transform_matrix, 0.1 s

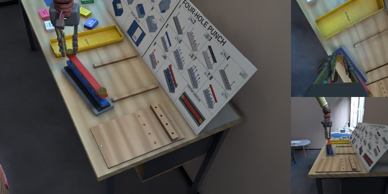R 528 442 108, -1 -1 -100, 88 -47 0, 25. Camera 264 -408 869, 39 52 -76, 85 -51 9
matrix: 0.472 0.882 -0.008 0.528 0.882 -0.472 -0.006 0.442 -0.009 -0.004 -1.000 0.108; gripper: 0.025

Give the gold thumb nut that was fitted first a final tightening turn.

matrix: 0.479 0.878 -0.002 0.528 0.878 -0.479 -0.004 0.442 -0.005 0.000 -1.000 0.108; gripper: 0.037
